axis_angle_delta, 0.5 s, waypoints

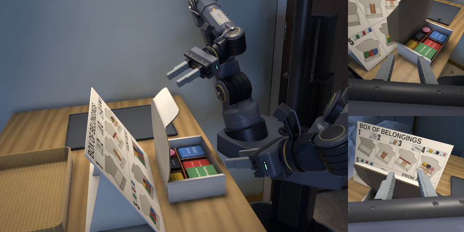R 419 -188 297, 87 -34 -35, -30 -94 17, 41. L 558 93 195, -6 -91 -42, -99 9 -5, 42. Base. Camera 1140 402 586, -70 -59 -40, -63 78 -4

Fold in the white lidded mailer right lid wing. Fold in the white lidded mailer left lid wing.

right position: -5.5 -9.0 -4.9; rotation: 0.28 0.62 0.73 26.6
left position: 3.7 -10.7 1.9; rotation: 1.00 -0.06 0.01 15.2
base: 0.0 0.0 0.0
